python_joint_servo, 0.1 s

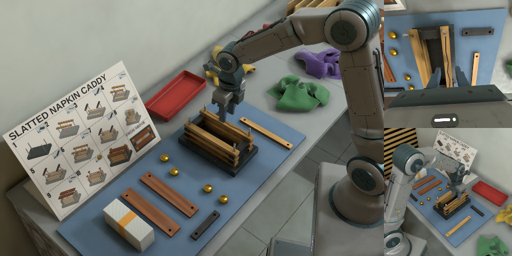R joints 35 22 12 111 -5 47 5, 477 -188 138, 1 1 -100, -42 -91 -1, 36. Torso joints 501. Base. Camera 350 760 1091, 17 -66 -73, -97 -24 0
arm.servo_j([0.605, 0.380, 0.215, 1.946, -0.095, 0.821, 0.095])
arm.gripper.move(0.036)
torso.move(0.501)
base.move(0.000, 0.000, 0.000)

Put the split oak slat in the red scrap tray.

arm.servo_j([0.596, 0.417, 0.205, 1.966, -0.106, 0.763, 0.104])
